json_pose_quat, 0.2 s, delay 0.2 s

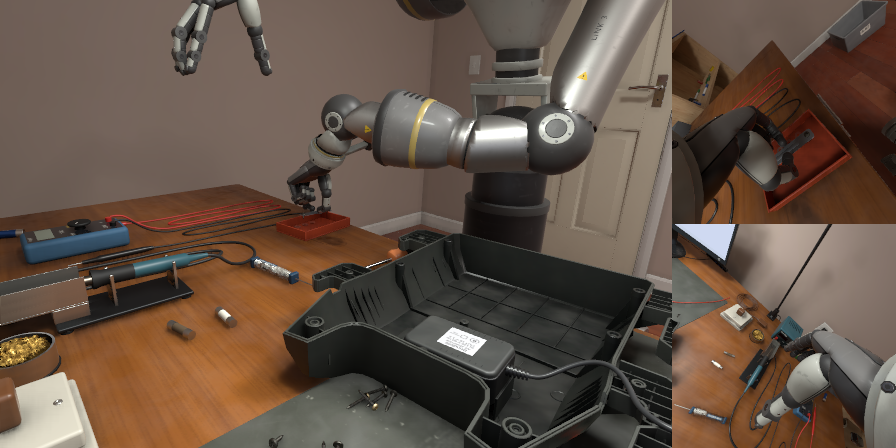R 594 -69 279, 0 0 -100, 100 0 0, 81, tips 13 -10 103, 18 89 104, 3 90 105, -11 90 102, -24 88 86. L 377 -194 27, -1 8 -100, -13 99 8, 4, tips 15 -26 91, 15 -48 91, 5 -38 54, -8 -35 49, -18 -34 44. Camera 836 427 254, -61 -73 -30, -77 63 1
{"right": {"position": [0.594, -0.069, 0.279], "rotation": [0.000, -0.708, -0.706, 0.000], "gripper": 0.081, "thumb": [0.013, -0.010, 0.103], "index": [0.018, 0.089, 0.104], "middle": [0.003, 0.090, 0.105], "ring": [-0.011, 0.090, 0.102], "little": [-0.024, 0.088, 0.086]}, "left": {"position": [0.377, -0.194, 0.027], "rotation": [0.001, 0.064, -0.997, -0.038], "gripper": 0.004, "thumb": [0.015, -0.026, 0.091], "index": [0.015, -0.048, 0.091], "middle": [0.005, -0.038, 0.054], "ring": [-0.008, -0.035, 0.049], "little": [-0.018, -0.034, 0.044]}}

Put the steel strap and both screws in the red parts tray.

{"left": {"position": [0.377, -0.194, 0.021], "rotation": [0.000, 0.064, -0.997, -0.037], "gripper": 0.000, "thumb": [0.015, -0.030, 0.089], "index": [0.016, -0.044, 0.089], "ring": [-0.008, -0.036, 0.048]}}
